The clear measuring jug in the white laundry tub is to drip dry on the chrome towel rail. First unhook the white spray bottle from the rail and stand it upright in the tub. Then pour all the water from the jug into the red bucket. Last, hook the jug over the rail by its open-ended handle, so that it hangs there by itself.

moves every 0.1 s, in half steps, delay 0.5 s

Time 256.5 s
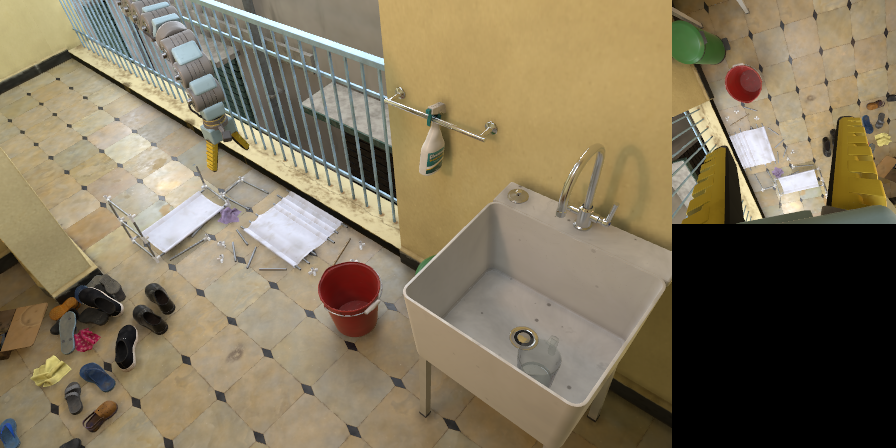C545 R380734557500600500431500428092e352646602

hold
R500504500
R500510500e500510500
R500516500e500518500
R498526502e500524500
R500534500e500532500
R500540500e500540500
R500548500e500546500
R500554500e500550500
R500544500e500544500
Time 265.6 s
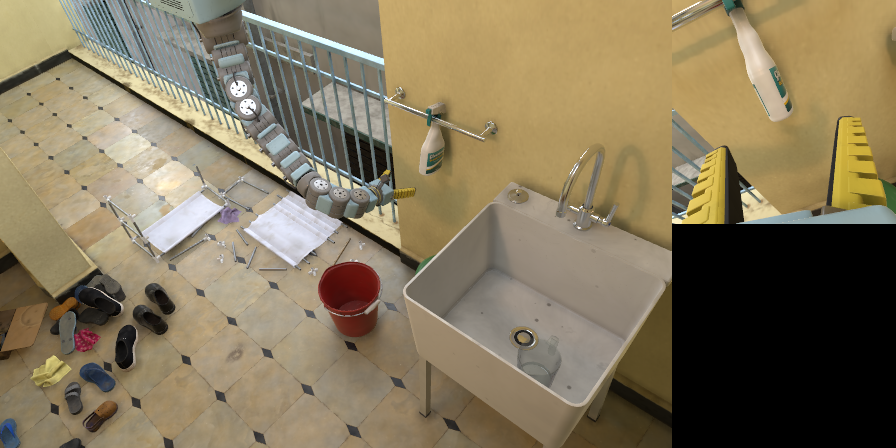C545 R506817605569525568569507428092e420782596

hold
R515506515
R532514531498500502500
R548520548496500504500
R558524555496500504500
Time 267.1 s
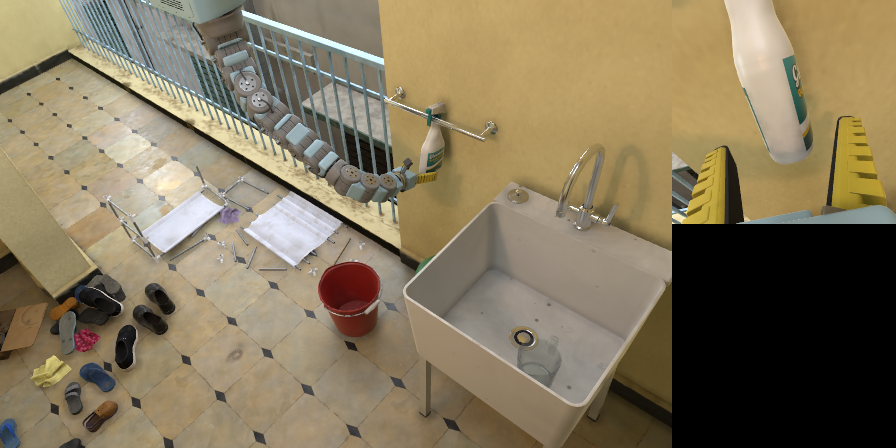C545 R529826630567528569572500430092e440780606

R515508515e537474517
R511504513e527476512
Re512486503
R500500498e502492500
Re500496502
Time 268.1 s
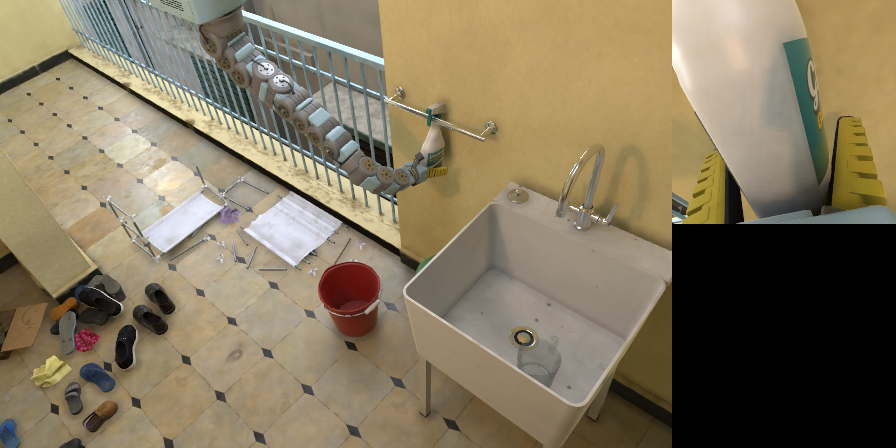C545 R538830640567529568572500430092e455775614

R500500500500500500460
R500500500500500500460
R500500500500500500460
R500500502500500500460
R500500502500500500460
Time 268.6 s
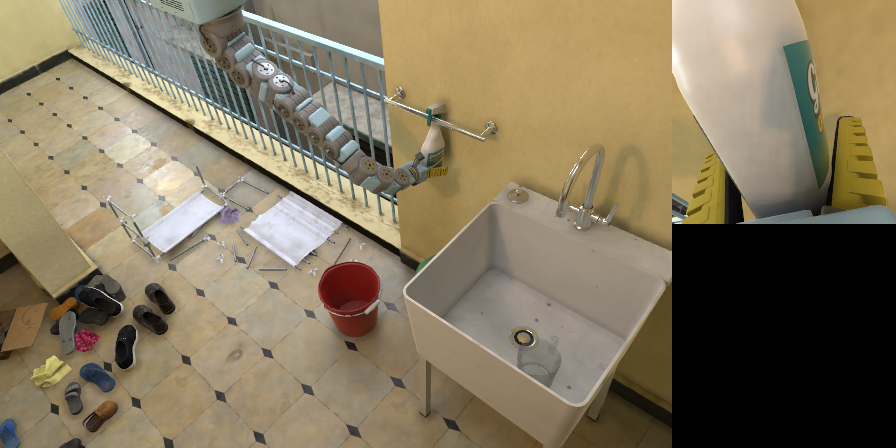C545 R538830640567530568572500430092e455775614

R500500500500500500490
R500500500500500500490
R500500500500500500490
hold
hold
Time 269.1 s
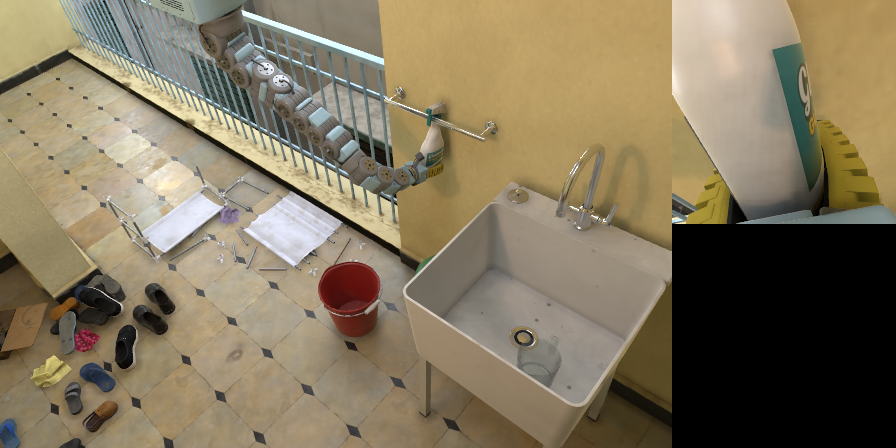C545 R538830640567529568571500430055e455774613

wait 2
R495500492496500504500
R485500483491500507500e509448463
R478500478489498509500
R470502471489498509500
R474502478491498507500
R478500480492498505500
R483500485494498503500
R487500489496498504500
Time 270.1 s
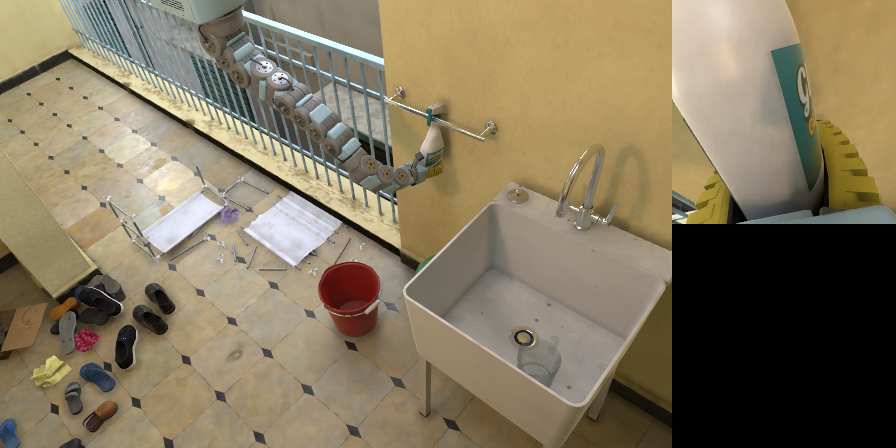C545 R536830638566535566571500429055e457765608

R489500489496500502500
R489500489496500502500
R489498489496500502500
R487498487496500502500
R487498485496500502500
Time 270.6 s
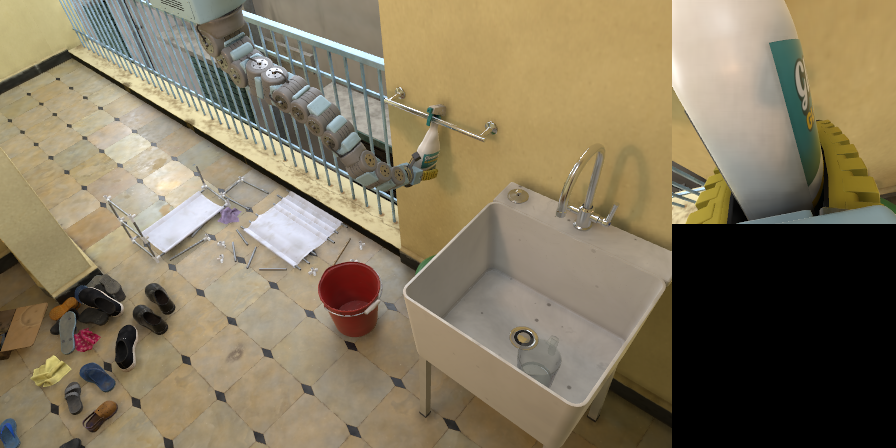C545 R531830633563544564571501430055e458756603

R485496483494500502500
R484496481494500503500
R484494479494500502500
R480492474494500502500
R478492472494500502500
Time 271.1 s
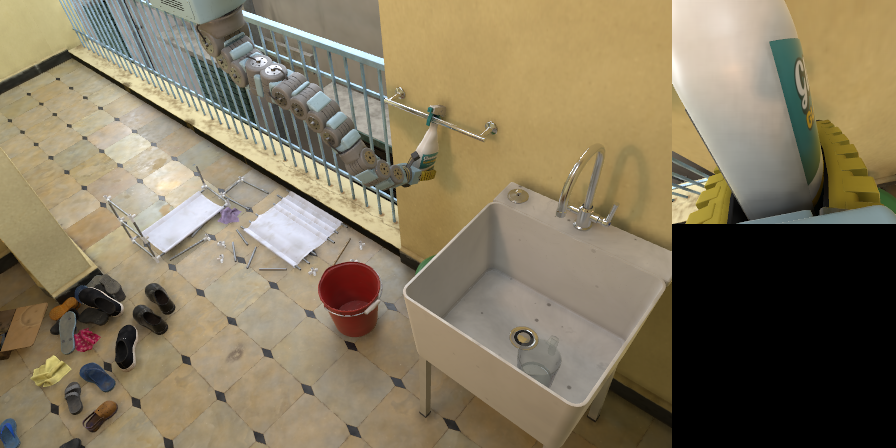C545 R529830631561548563572501430055e458752602

R480492470494500502500
R479492468494500502500
R479492468494500503500
R479492468494500503500
R477490468494502502500
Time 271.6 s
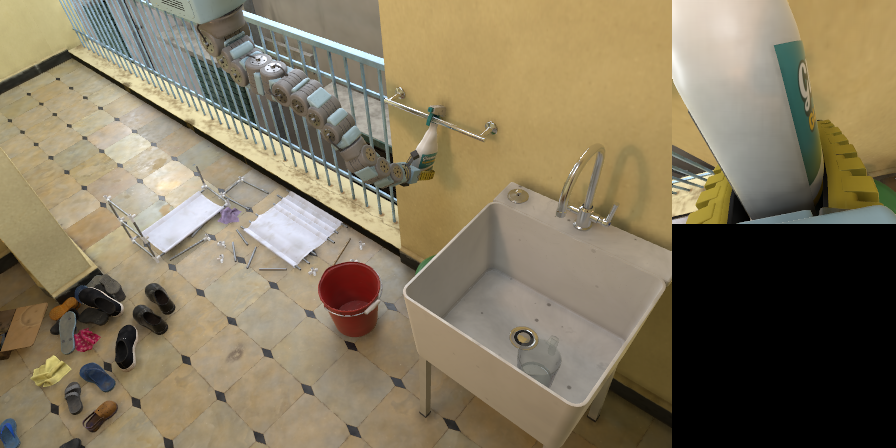C545 R528829631559552562572501430056e459748601

R475488468494502503500
R476486470494500503500
R477484468496500504500
R477484468496498504500
R477482468496498504500
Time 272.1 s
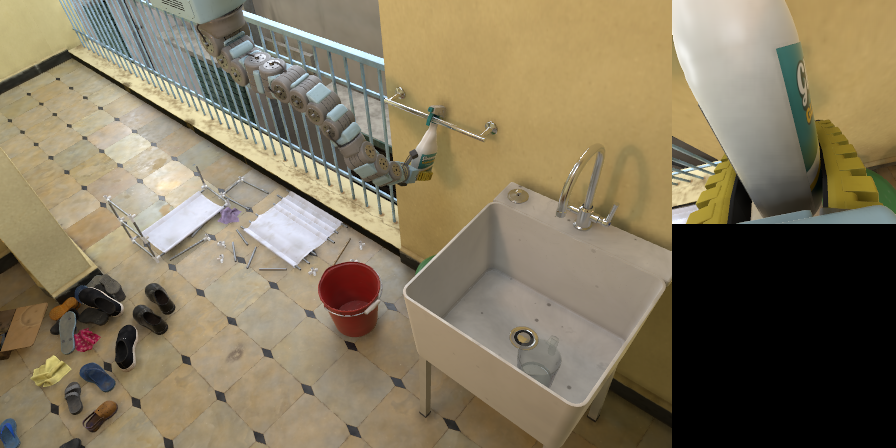C545 R526828628558556560572501430056e459743600

R478482472496500504490
R480482472494502503460
R482482472494500505490
R484484475496498506490
R484486479498500504490
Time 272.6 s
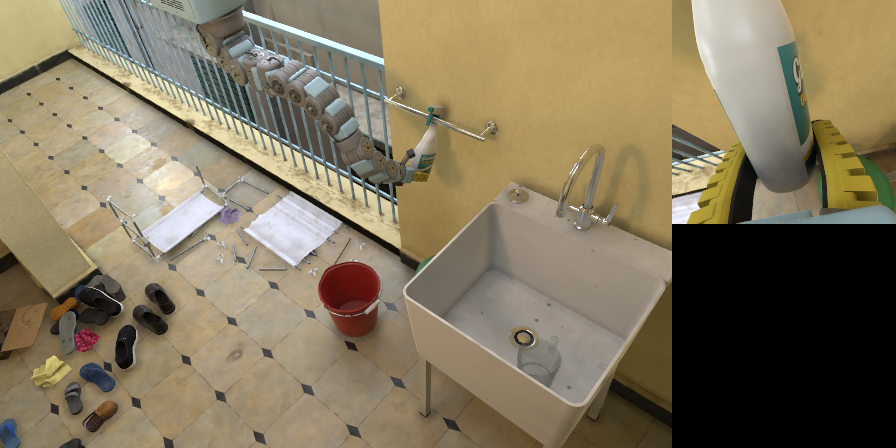C545 R521826624555561557572500430055e459736598

R489494489498500502460e474498494
R494498498500500500490
R498500504500500498490
R500500504500500498490
R500498502502500500490
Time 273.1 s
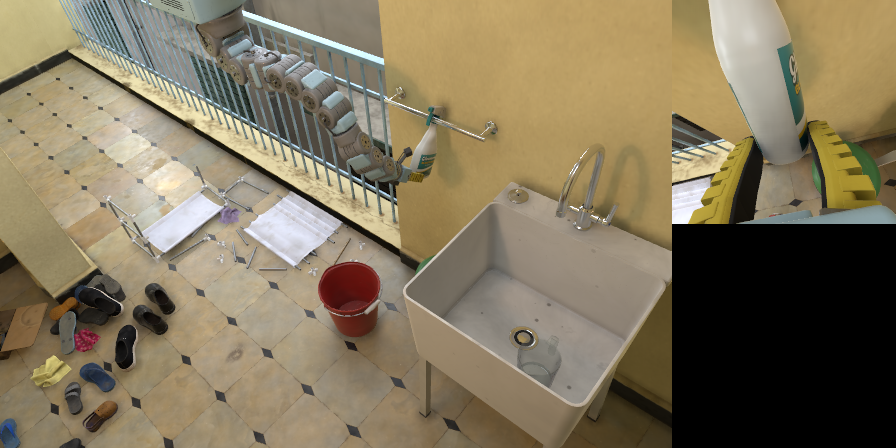C545 R517822618552566553571500430044e458729595

R500498502502500500490
R502500502500500500490
R502500500500500500480
hold
hold
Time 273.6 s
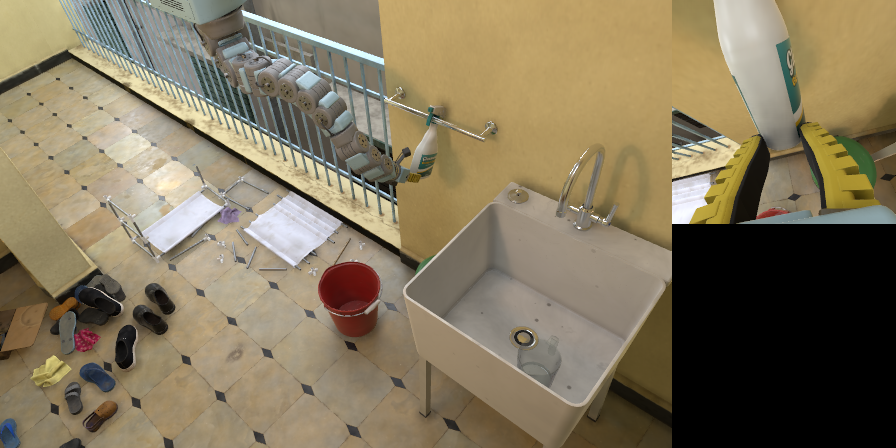C545 R516822617552567553571500430033e455730595

hold
R500500500504500494540
R502500502509500491540
R500502500513500487540e466544479
R502502502515500485540e454558478
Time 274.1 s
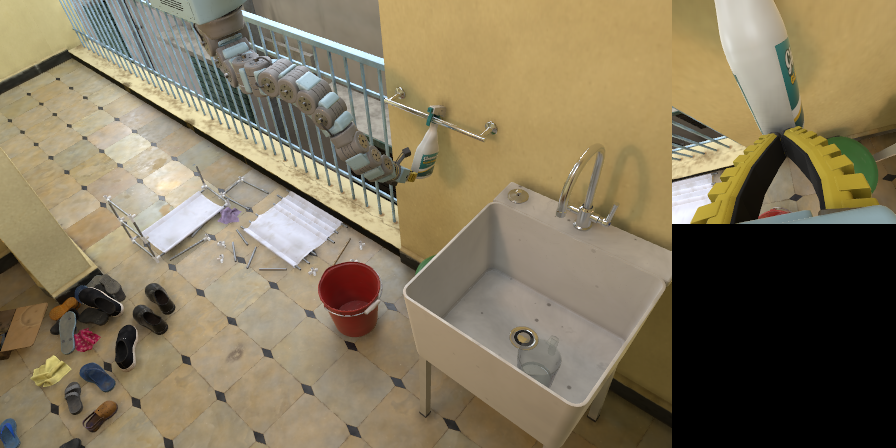C545 R516822618552567553571501430000e455730595

R498502502515500485540e451558482
R506498502515502483532
R500500504515502483500
R504498502515500483500
R513510513511500489500
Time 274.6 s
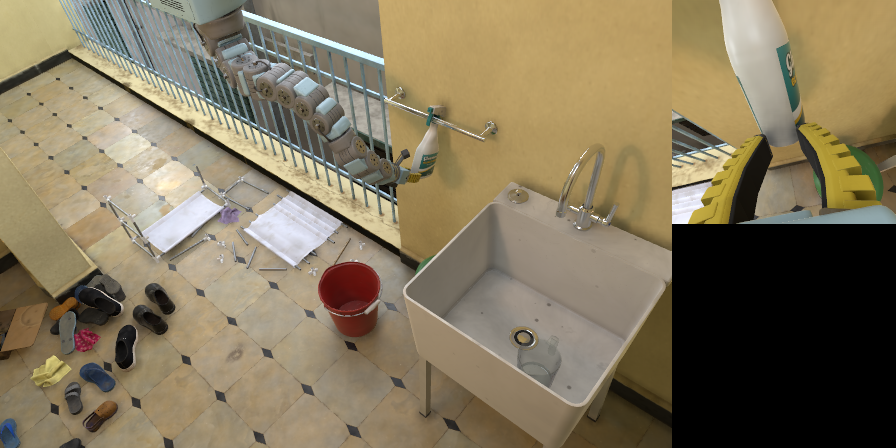C545 R517822618556559558572500430051e449738592

R524520530506500495500
R535520535
R533524535
R533522535
R535520535
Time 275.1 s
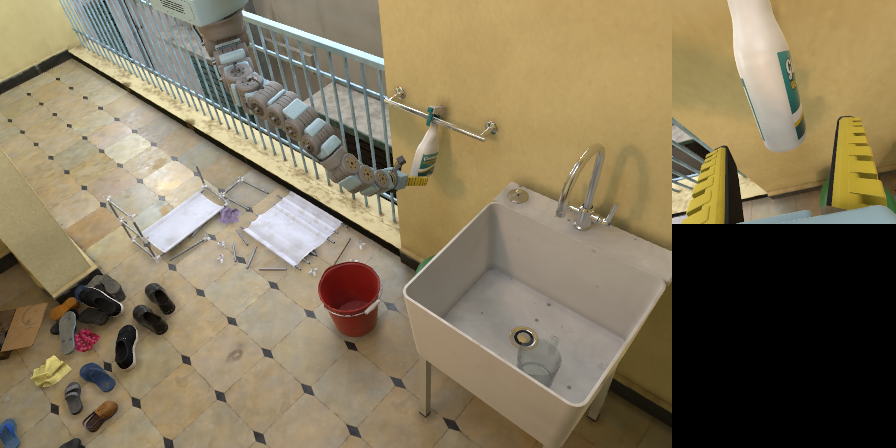C545 R518822619563543565572500430092e442752590

R529520533
R524518526
R515508513
hold
hold
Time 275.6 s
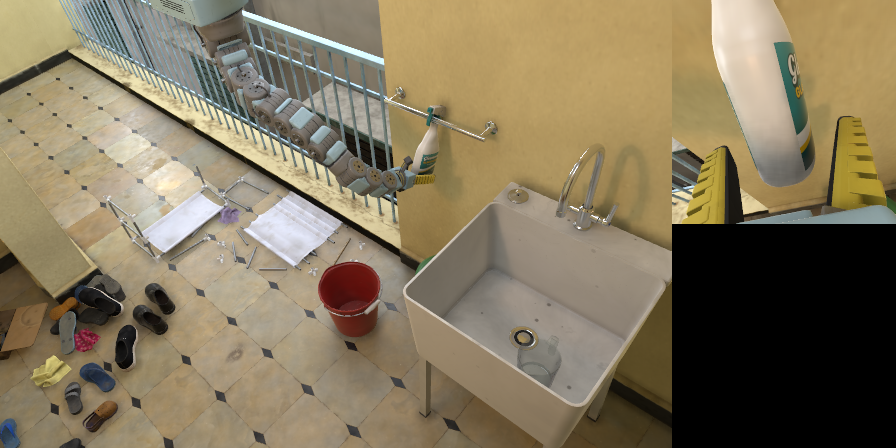C545 R527828628563540566572500431092e447762598

R500502502
R500502502500500500460
R500500502500500500460
R500500500500500500460
R500500500500500500460
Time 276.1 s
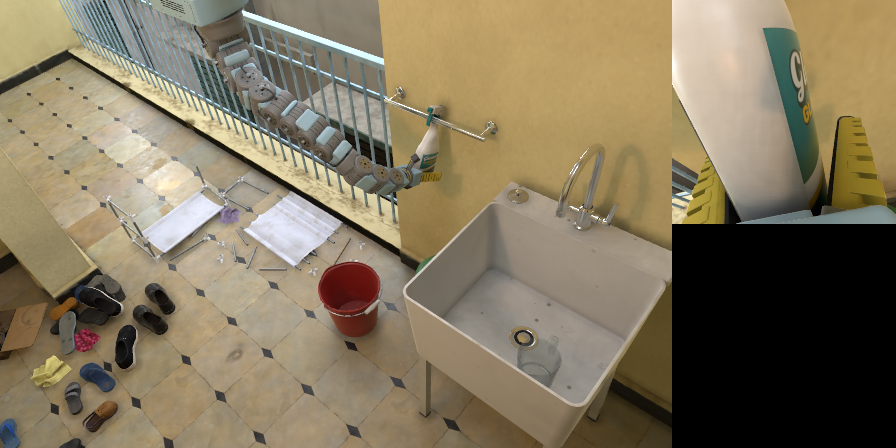C545 R531830632564540566572500430092e449766602

R500500500500500500460
R498500500500500500490
R498500500500500500490
R498500500500500500490
hold
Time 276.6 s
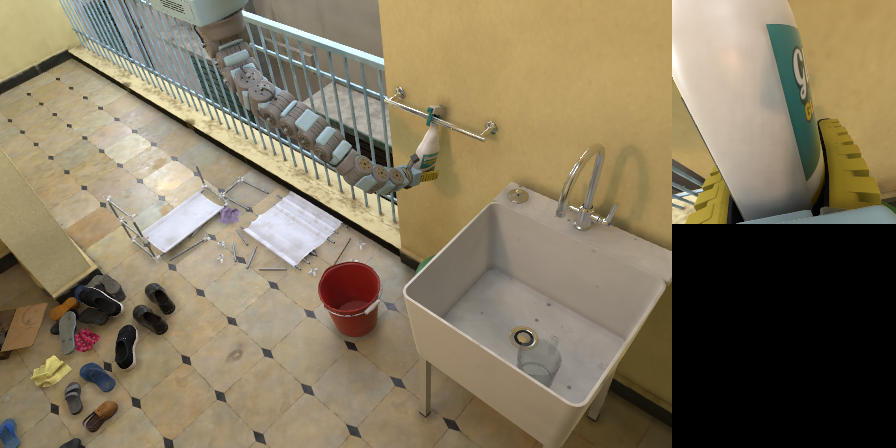C545 R531831633564540566572500430055e449766602

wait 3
R498500498
R496500496498500500500
R495500494498500502500
R495500494498500502500
R495498494496500502500
R495498492496500502500
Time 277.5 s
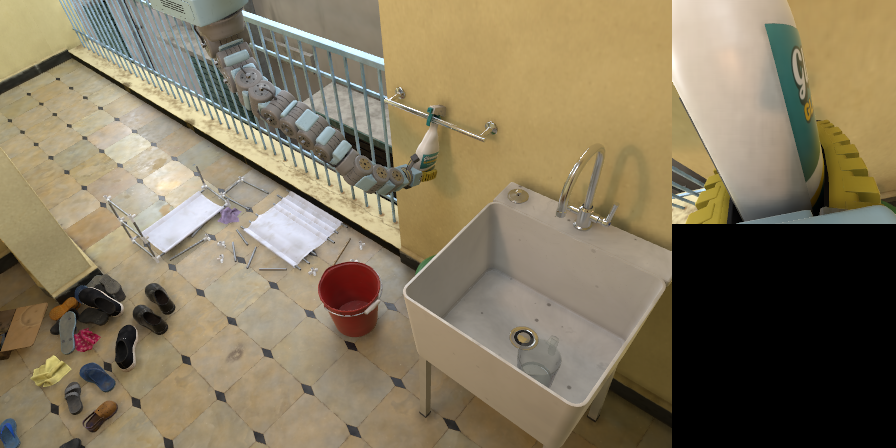C545 R531831633564541566572500430054e449766602

R495498492496500502500
R495498490
R493498487496500502500
R493498487
R493498487494500502500
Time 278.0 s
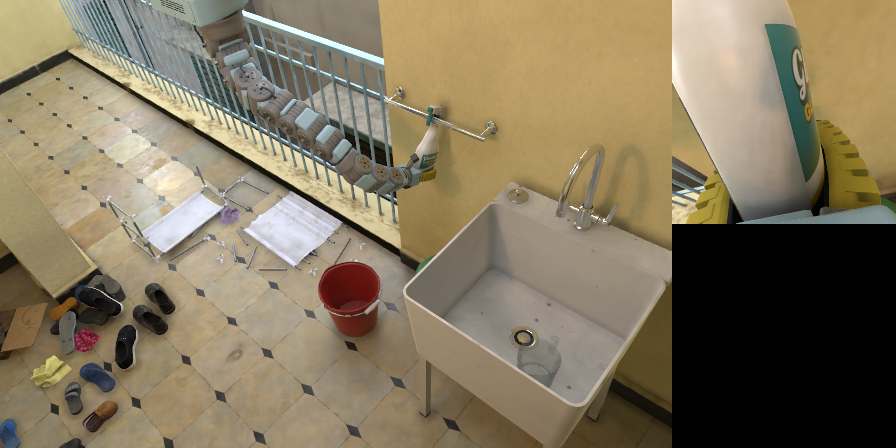C545 R530830632563543565572501430054e449763601

R493498487
R491496485
R491496485496502502500
R491496483494502502500
R491496483
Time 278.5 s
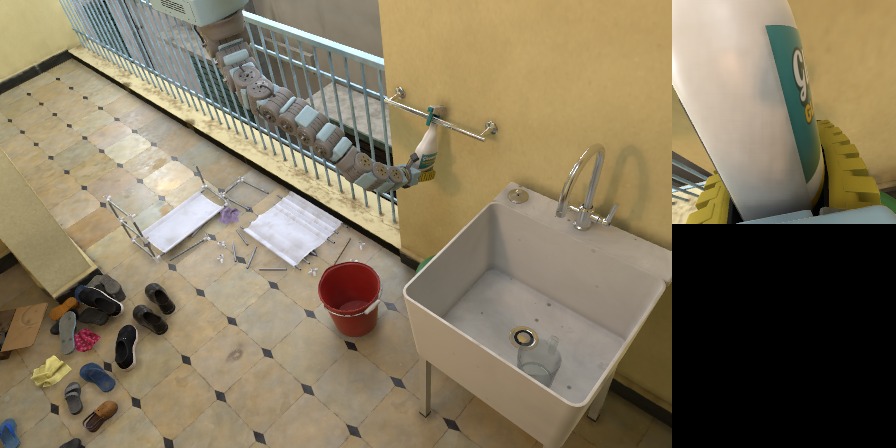C545 R529830632562545565572501430054e450760600

R491496483494500500500
R490494481494500500500
R490494481494500500500
R490494479494500500500
R490494479494502500500
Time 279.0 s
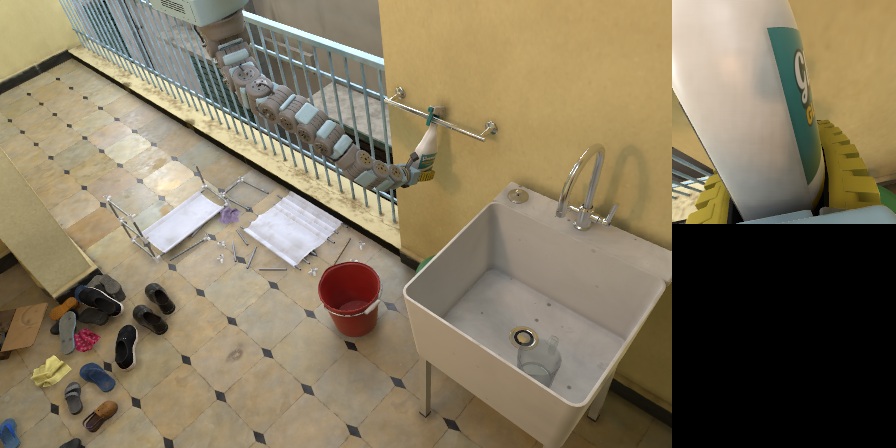C545 R528830631561548563572502430055e450758600

R488492479494502502500
R488492477
R488492477494500500500
R488492477494500502500
R488490475
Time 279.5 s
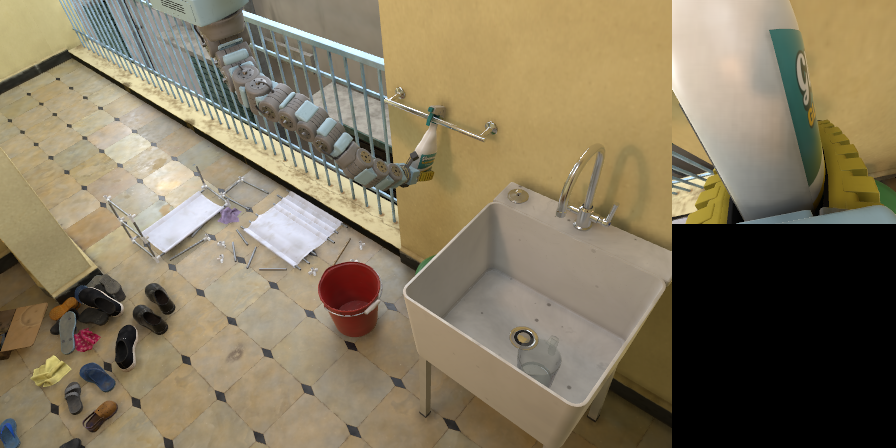C545 R528830630560550562572501430055e451755599

R488490475496500500500
R488490475496500500500
R488490475494502502500
R488490475
hold
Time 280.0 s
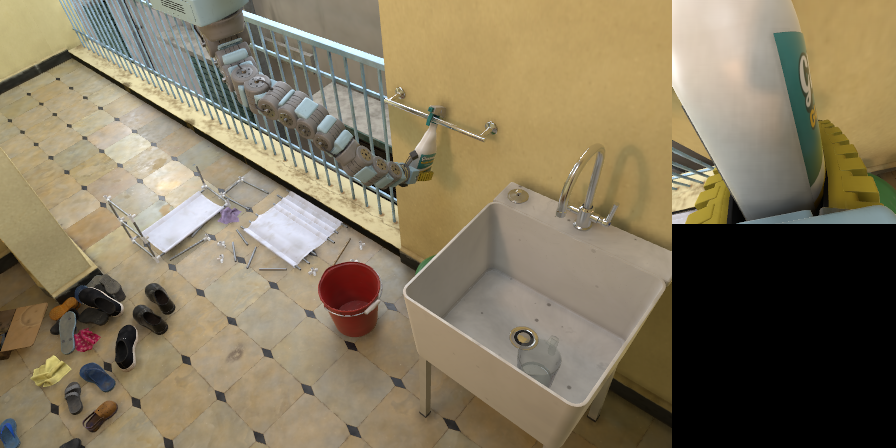C545 R527830630558553561572501430055e451752599

hold
hold
hold
R492492479496500500500
R492490477
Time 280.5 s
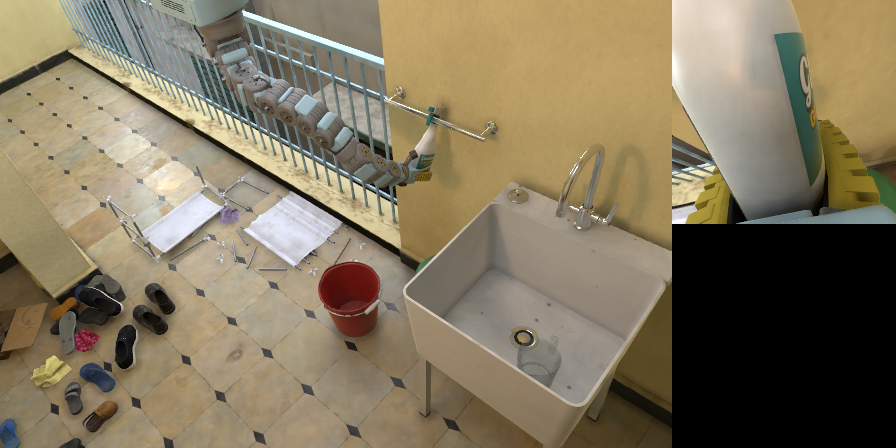C545 R526829629557556560572502430055e451750599

R492490475496500500500
R492490475496500500500
R492490475496500500500
R492490477496502500500
R492490477496502502500
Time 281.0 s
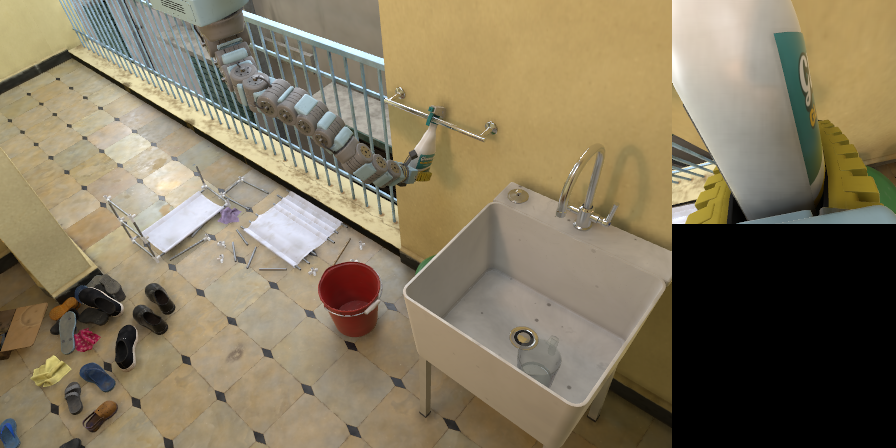C545 R525829628557556560572501430055e452749598

R492490479
R492490481498500502500
R492490481
R491490483498502502500
R491490483
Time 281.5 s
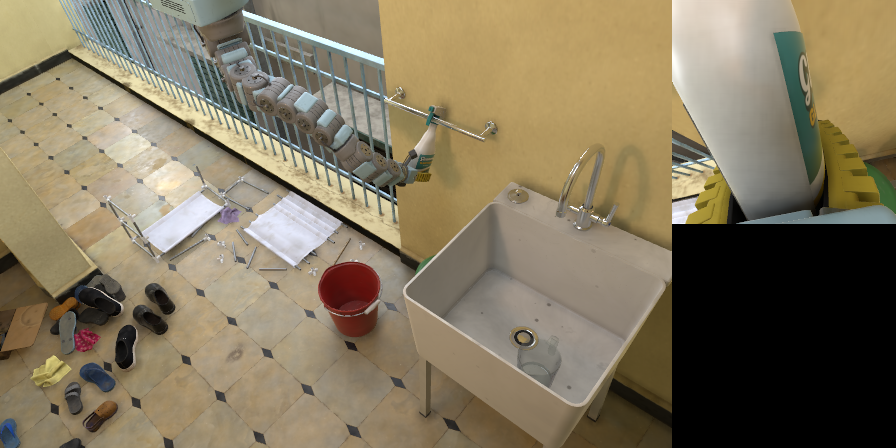C545 R524828626556559558572500430055e452746598

R493492485498500502500
R493492485498500502500
R493492485498500502500
R493490485498500502500
R491490485498500502500
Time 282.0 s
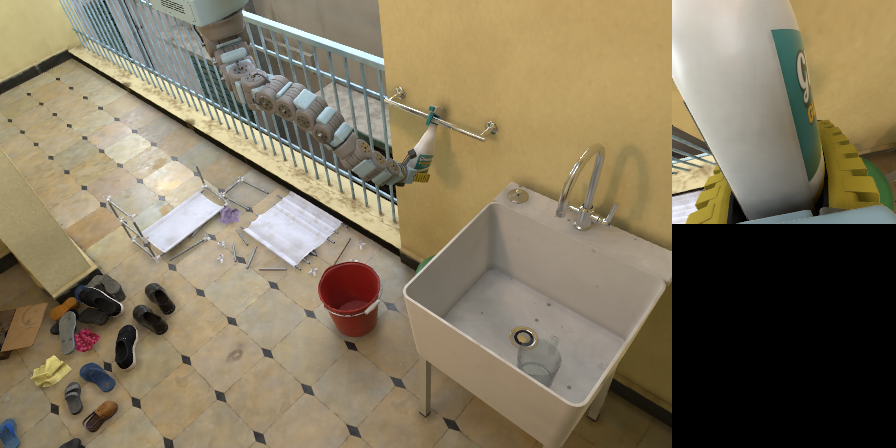C545 R523828625555562556572500430055e452743598

R489488485498500502500e487488493
R487488485498500504500e485486493
R487488485498500502500e487484493
R489488485498500502500e483488493
R489488485498500502500
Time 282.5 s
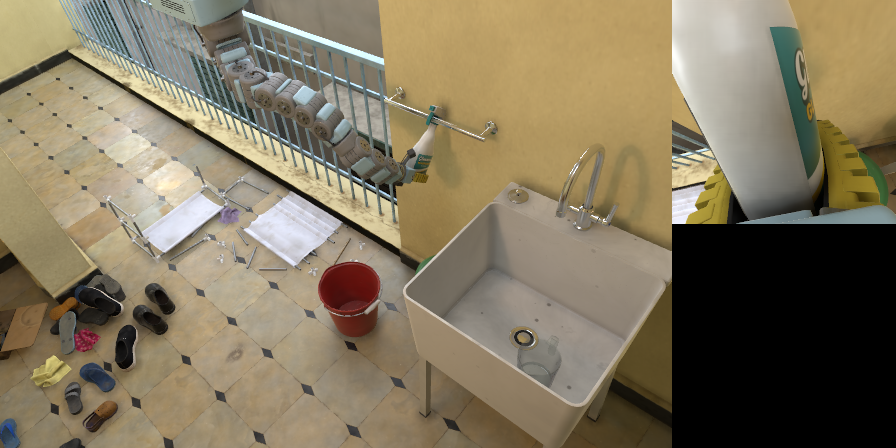C545 R521826623554564555572500430055e452740597

R491492489498500500500
R497496494
hold
hold
R498498496500500498518
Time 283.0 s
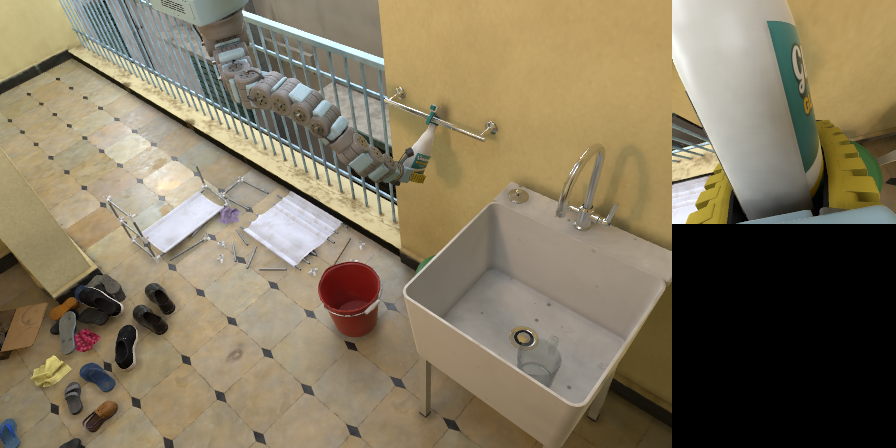C545 R518824620552567553571500430055e449737597

hold
hold
hold
hold
hold
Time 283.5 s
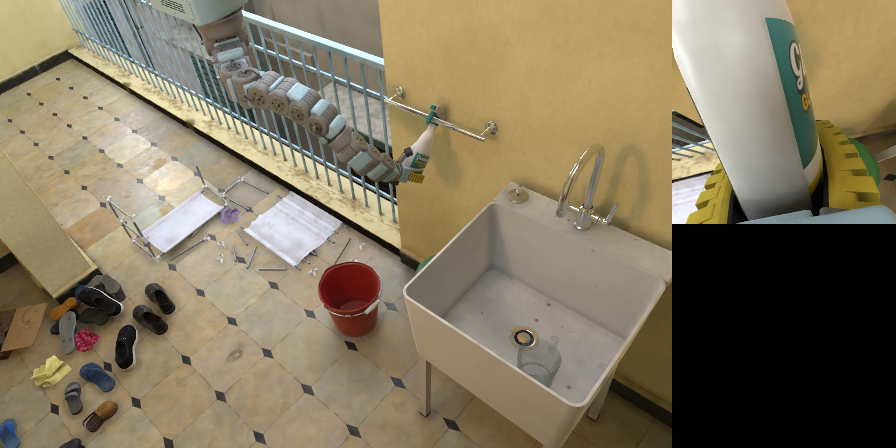C545 R518824619552568553571501430055e448736596

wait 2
R504484502502500496500
R507468507507498493500
R509460509509498491500
R511458513511500491500
R507464511511500491500
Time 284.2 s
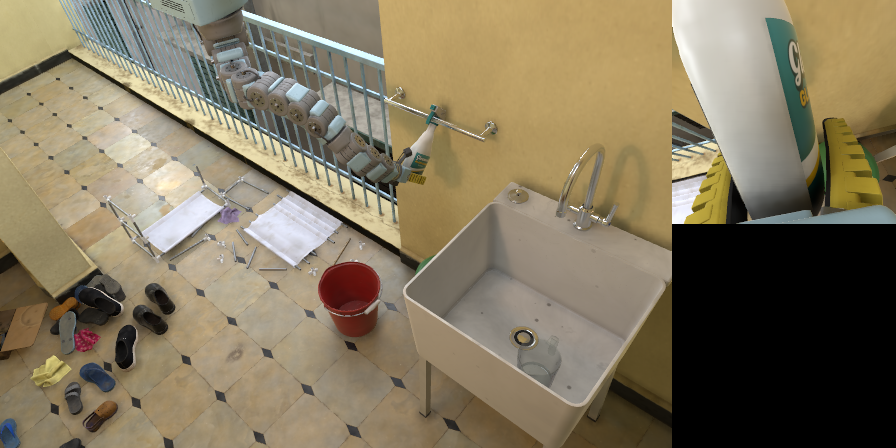C545 R517823619552567553571500430075e448737596

R505470508509500493500
R504484502
R502496500502500498500
hold
hold
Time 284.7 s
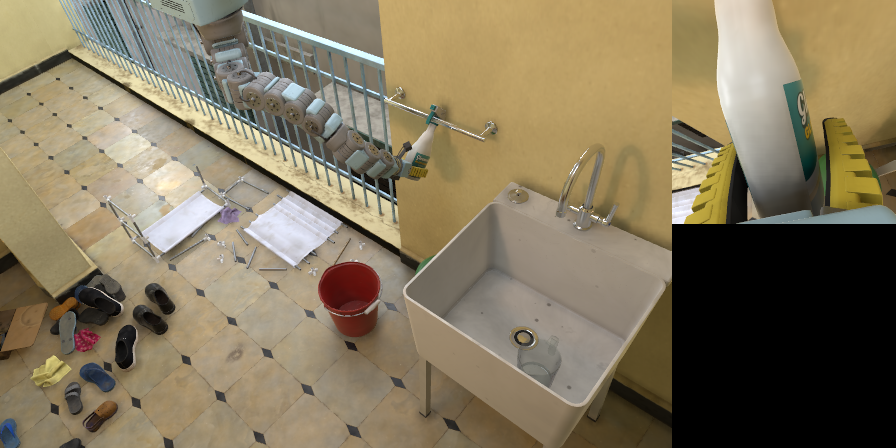C545 R520814621556560557571500430075e445734596

R500498500500500500460
R500498500500500500460
R500500500500500500460
R500502500500500500460
R500500502500500500490
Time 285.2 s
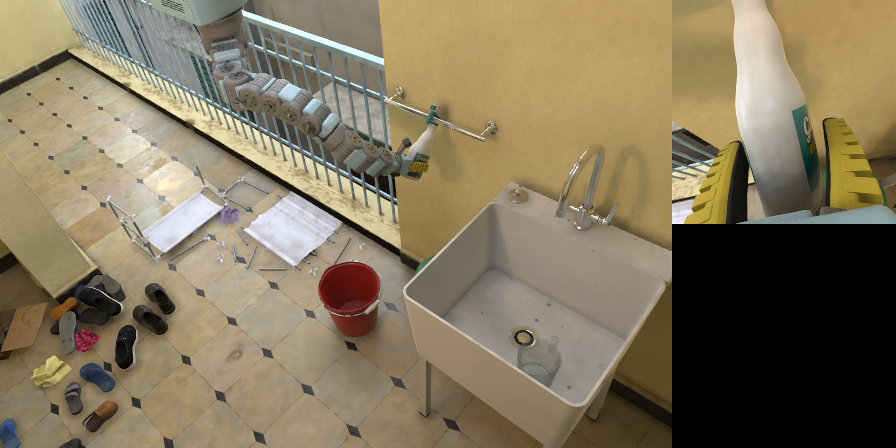C545 R520811622558557559571500430075e444734595

R500500502500500500490
R500500502500500500490
hold
hold
hold
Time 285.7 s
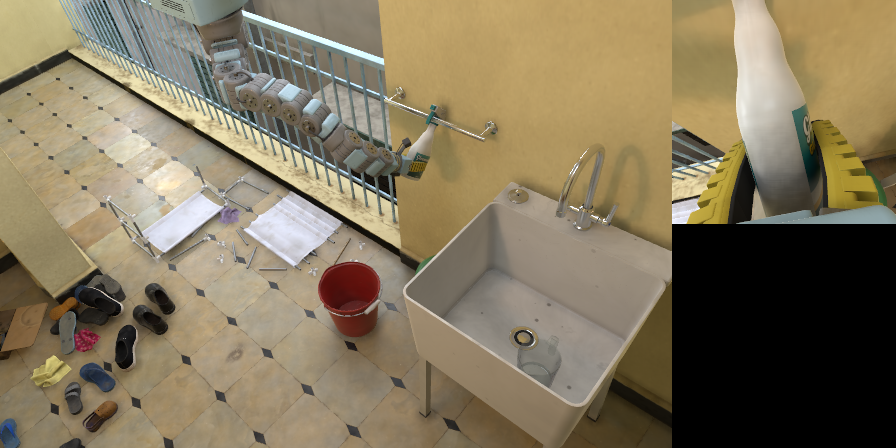C545 R520811622558557559571500430055e443734595

hold
R491490491498500502500
R483476483496500506500
R476462472491498507500
R476458472491498507500e496438506
R480458476494498505500e498446506
R485466483496498504500e496462504
R493480491498498500500e496484500
R498492498
